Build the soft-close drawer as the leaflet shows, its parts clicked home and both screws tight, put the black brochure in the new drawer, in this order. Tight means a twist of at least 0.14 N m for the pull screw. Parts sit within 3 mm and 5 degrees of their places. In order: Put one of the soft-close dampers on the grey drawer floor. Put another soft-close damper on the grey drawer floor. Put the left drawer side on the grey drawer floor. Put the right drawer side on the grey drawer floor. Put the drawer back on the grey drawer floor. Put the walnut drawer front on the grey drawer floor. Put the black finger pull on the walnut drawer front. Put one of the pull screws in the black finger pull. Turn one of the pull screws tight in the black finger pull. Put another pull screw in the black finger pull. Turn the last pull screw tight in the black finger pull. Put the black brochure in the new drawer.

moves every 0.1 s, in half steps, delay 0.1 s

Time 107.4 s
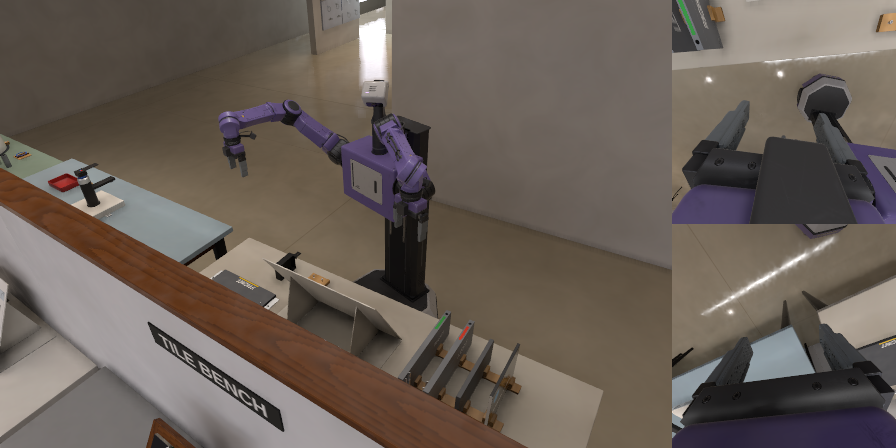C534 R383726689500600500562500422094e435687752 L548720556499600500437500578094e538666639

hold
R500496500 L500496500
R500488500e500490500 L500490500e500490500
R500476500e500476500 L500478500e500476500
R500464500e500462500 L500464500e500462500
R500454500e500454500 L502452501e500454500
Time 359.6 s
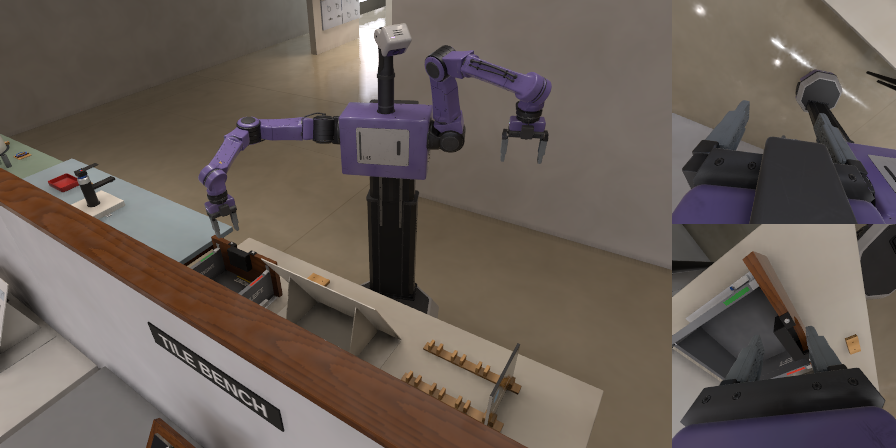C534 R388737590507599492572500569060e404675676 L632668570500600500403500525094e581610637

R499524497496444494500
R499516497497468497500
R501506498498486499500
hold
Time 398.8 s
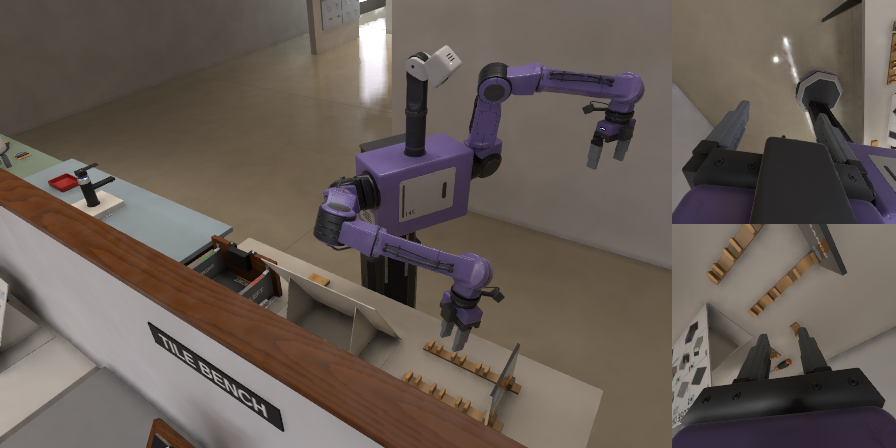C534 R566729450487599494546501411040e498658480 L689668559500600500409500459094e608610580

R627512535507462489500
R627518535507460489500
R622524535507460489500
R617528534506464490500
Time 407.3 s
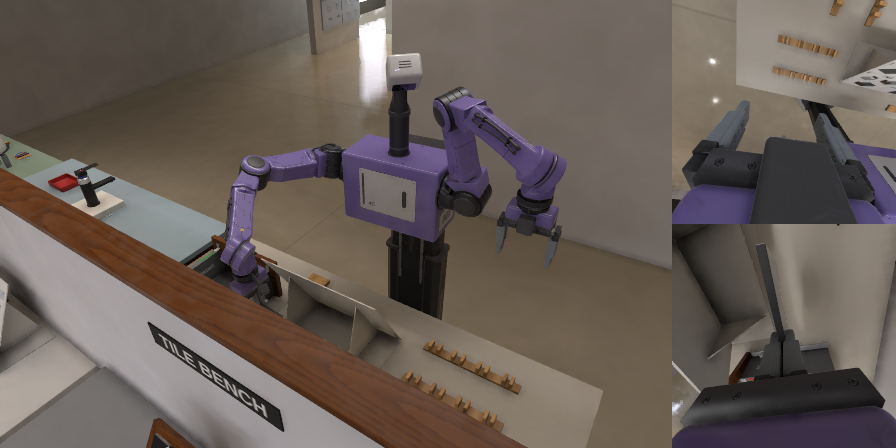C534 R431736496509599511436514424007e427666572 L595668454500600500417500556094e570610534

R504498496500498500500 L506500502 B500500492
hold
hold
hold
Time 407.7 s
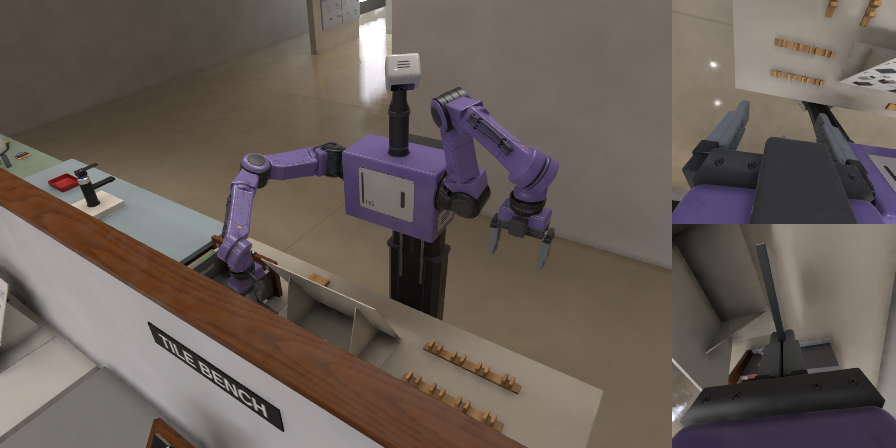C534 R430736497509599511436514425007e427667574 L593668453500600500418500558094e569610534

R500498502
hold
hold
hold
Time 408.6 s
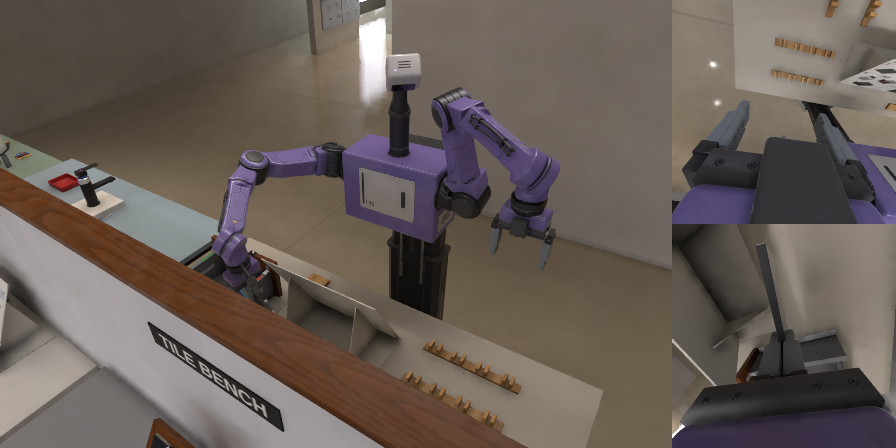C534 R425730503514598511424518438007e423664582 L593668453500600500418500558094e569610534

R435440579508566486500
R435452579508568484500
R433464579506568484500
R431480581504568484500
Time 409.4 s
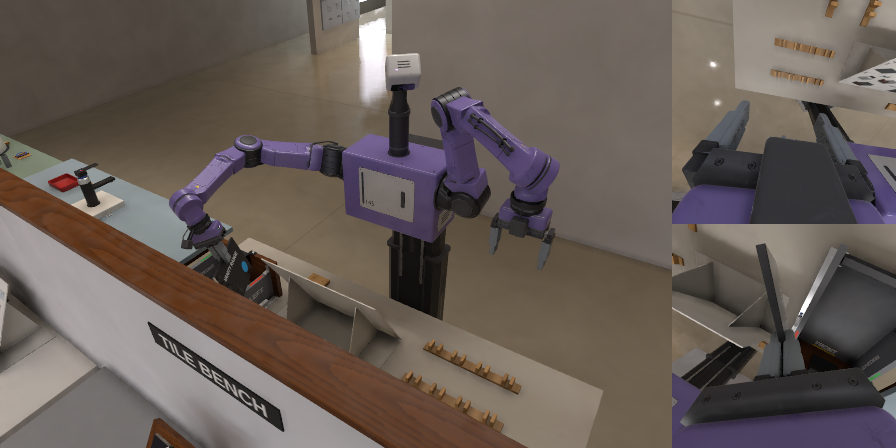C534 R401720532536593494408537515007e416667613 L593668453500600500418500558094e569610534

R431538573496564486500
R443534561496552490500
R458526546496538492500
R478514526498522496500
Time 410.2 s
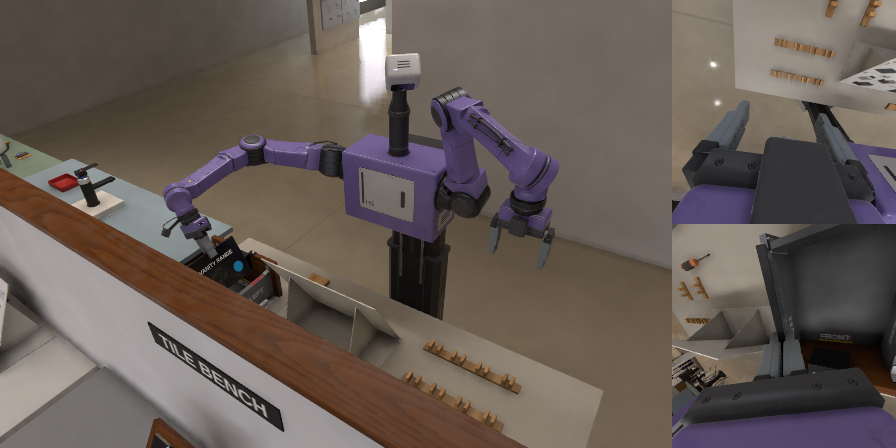C534 R387728546538589474427546551007e417673627 L593668453500600500418500558094e569610534

hold
hold
hold
R502496500
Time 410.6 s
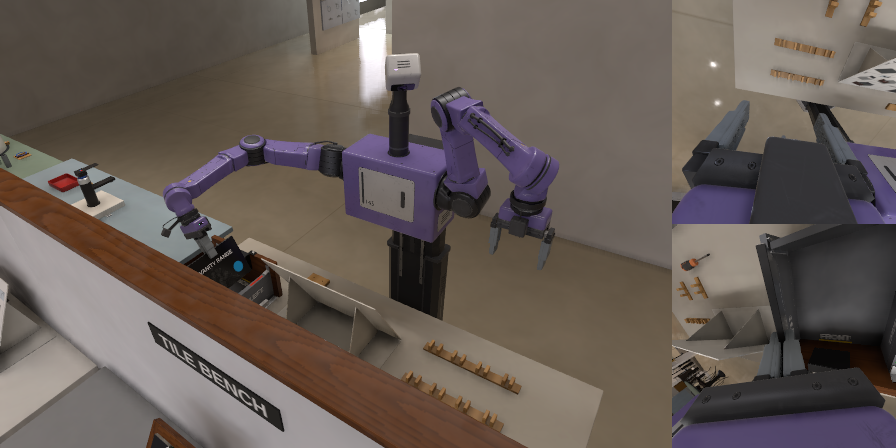C534 R387728546538589474427546551007e417673627 L593668453500600500418500558094e569610534

hold
hold
hold
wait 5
R502520500
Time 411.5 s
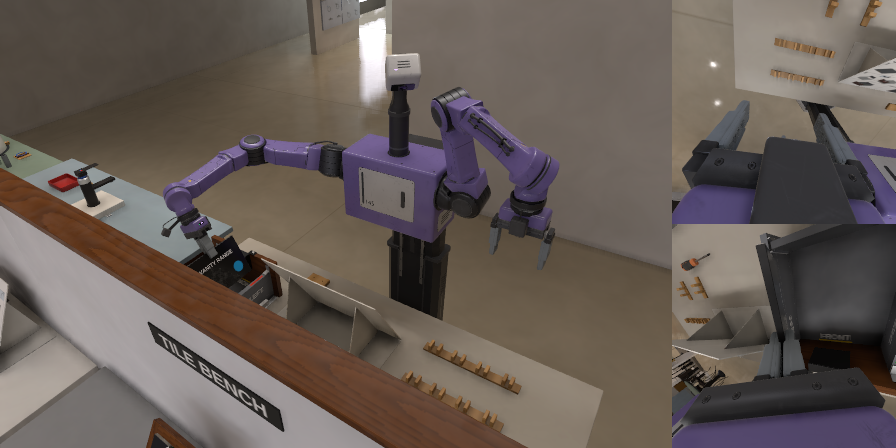C534 R387728546538589474427546551007e417673627 L593668453500600500418500558094e569610534

R502546500
R504574498
R504588498
R504594498498502500500
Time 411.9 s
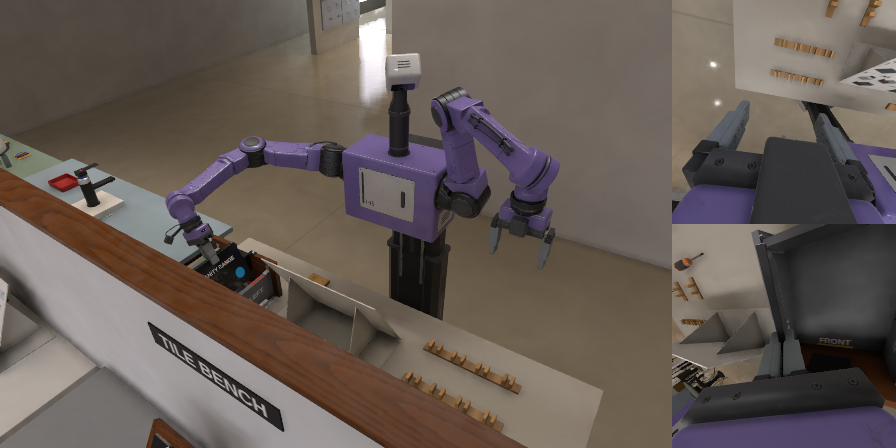C534 R388739546538589474427546551007e416676626 L593668453500600500418500558094e569610534

R504590498
R506574498
R506558498500500500500
R504546498
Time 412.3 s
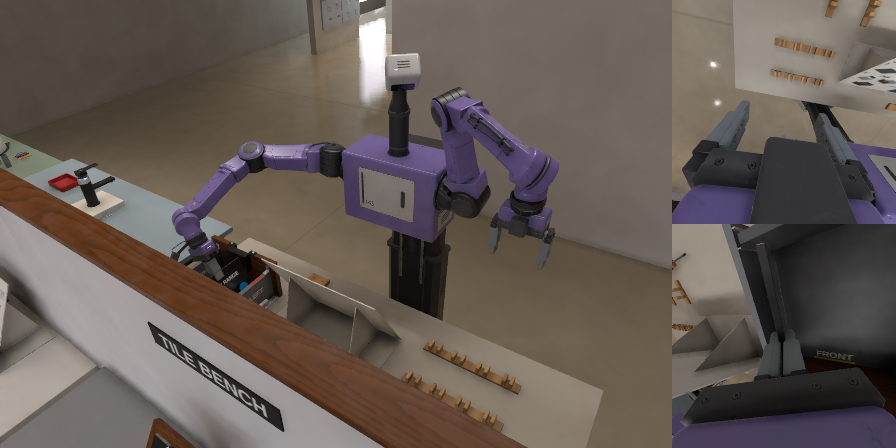C534 R388754545538589473427546551007e416679624 L593668453500600500418500558094e569610534

R502542500500500500540
R494538504500500500540
R486538512500500500540
R474542518500500500512
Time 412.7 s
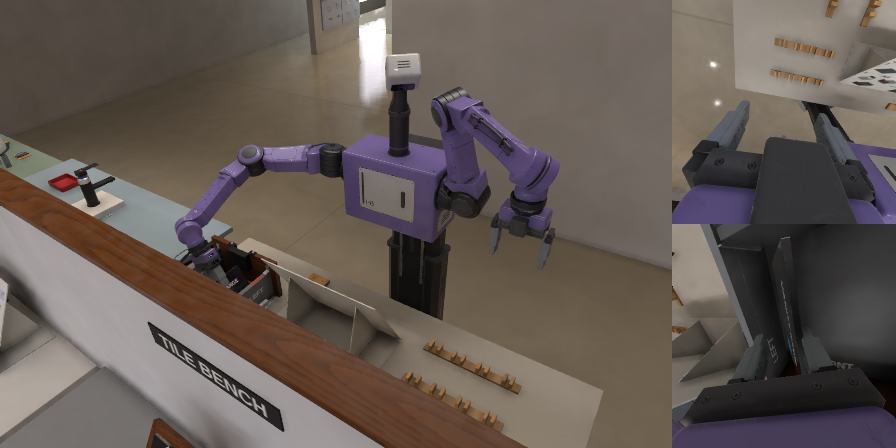C534 R387761546538589474427546551059e415682622 L593668453500600500418500558094e569610534

R468548524
R466554524
R468556524
R472556520
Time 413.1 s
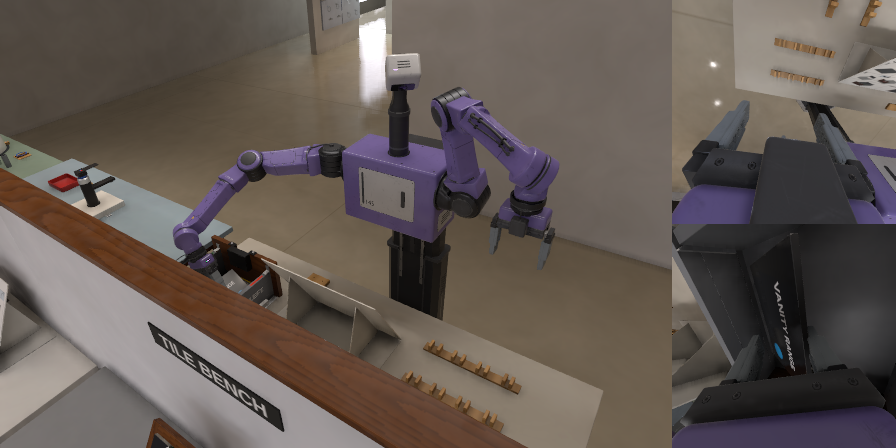C534 R382770550538588474428547551060e415686617 L593668453500600500418500558094e569610534

R476554518
R482548514
R486538510
R492522506
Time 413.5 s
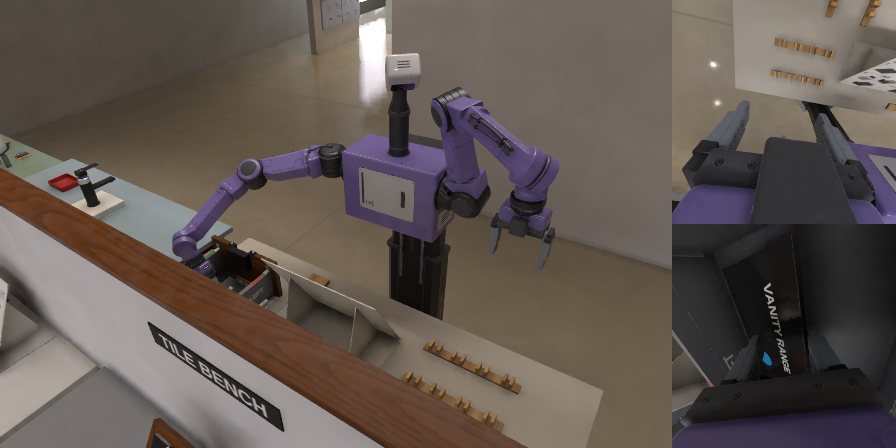C534 R378779553538588473428547551060e416691612 L593668453500600500418500558094e569610534

hold
hold
hold
hold
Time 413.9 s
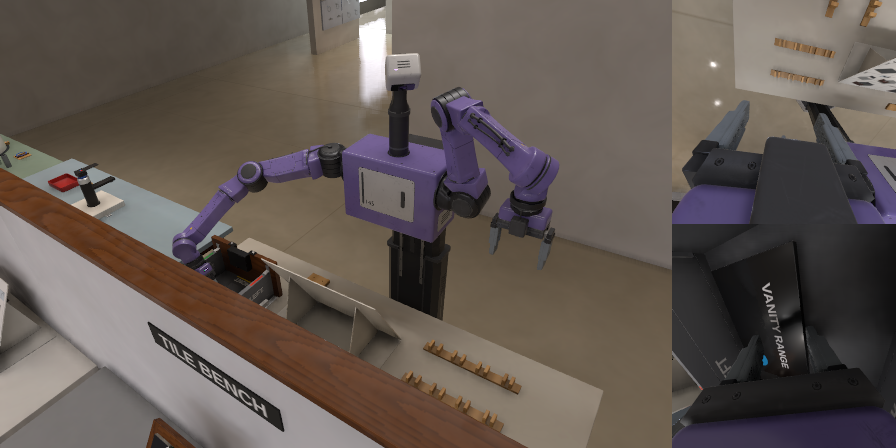C534 R377780553538589473427546551060e416692612 L593668453500600500418500558094e569610534

R492500506
R484498510
R484494512
R490488508
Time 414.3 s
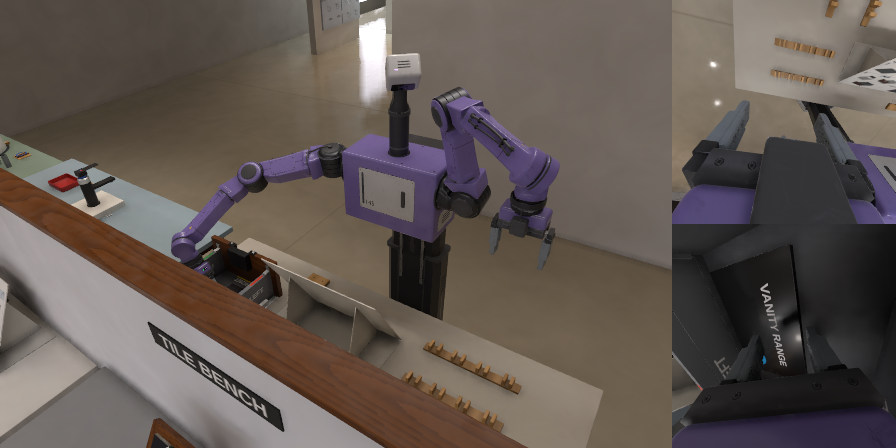C534 R375780554538589473427546551060e416692611 L593668453500600500418500558094e569610534

R496470504
R498448502
R500418500
R500394500
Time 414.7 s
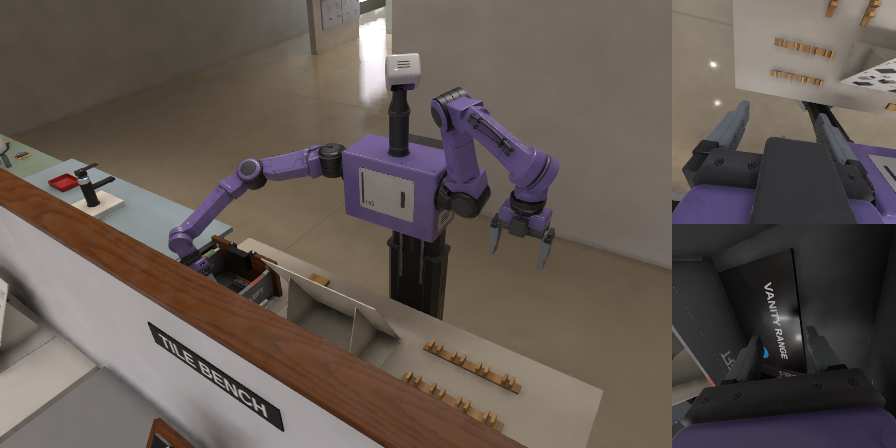C534 R375772555538589473427546551060e415688615 L593668453500600500418500558094e569610534

R500380500
R502376500
R502376500
R502374500
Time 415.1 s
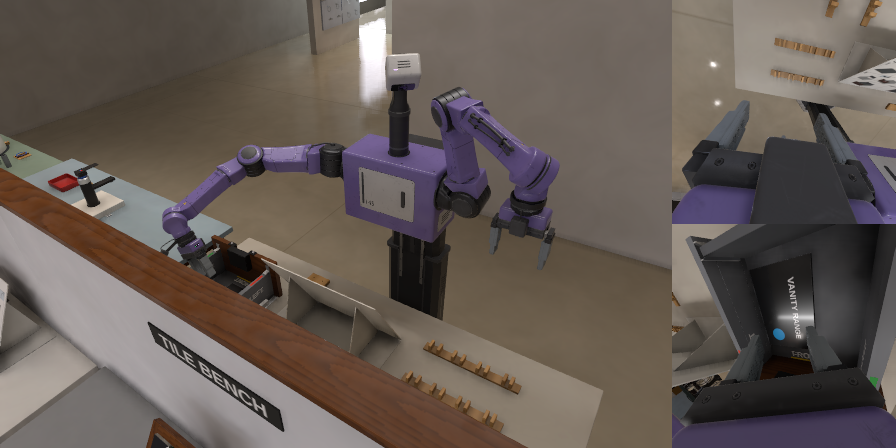C534 R375750555537589473427546551060e416679622 L593668453500600500418500558094e569610534

R500374500
R500374500
R500378500
R502384498
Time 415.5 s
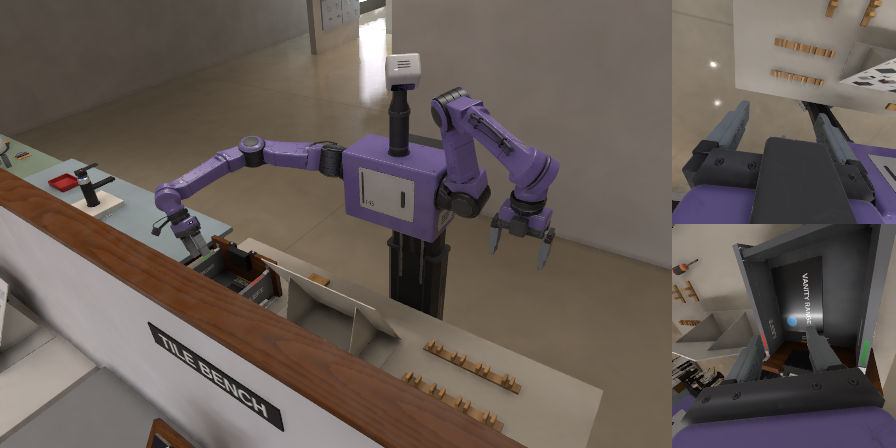C534 R375728555537589473427546551060e416672626 L593668453500600500418500558094e569610534

R502404498
R502428498
R500460500
hold
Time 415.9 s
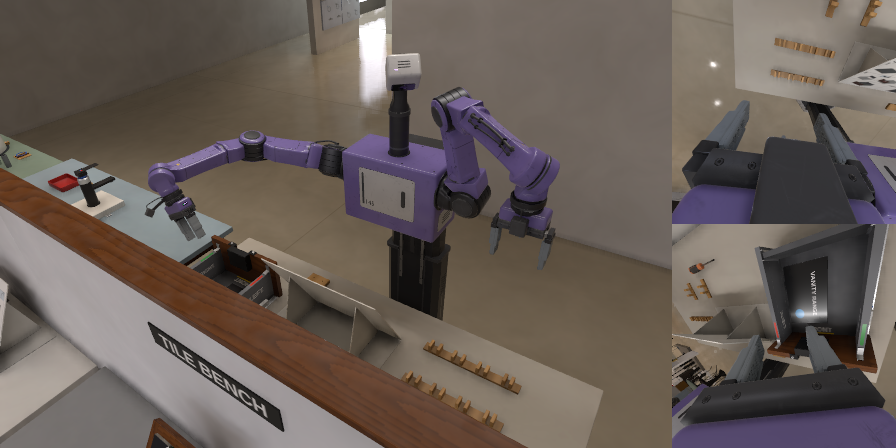C534 R375713555538589473427546551060e417668625 L593668453500600500418500558094e569610534

hold
hold
hold
hold
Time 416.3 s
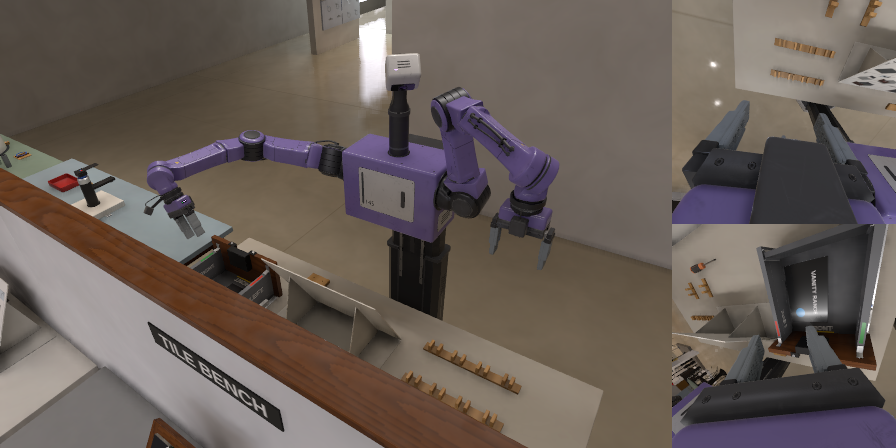C534 R375713555538589473427546551060e417668625 L593668453500600500418500558094e569610534

hold
hold
hold
hold
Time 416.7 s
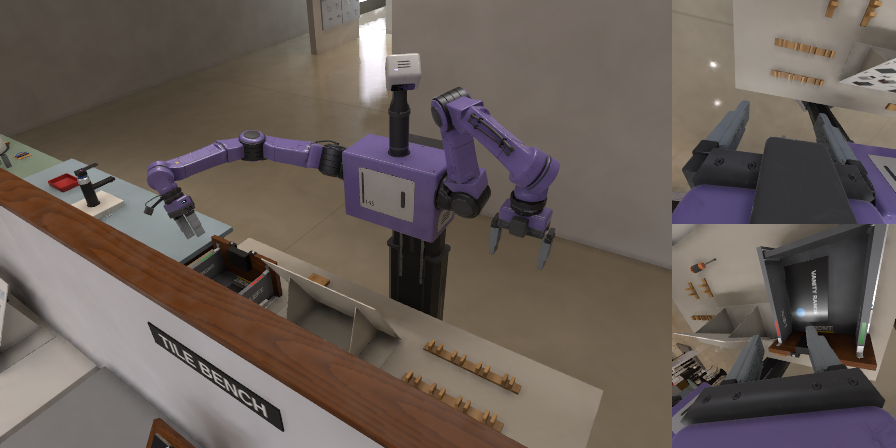C534 R375713555538589473427546551060e417668625 L593668453500600500418500558094e569610534

done
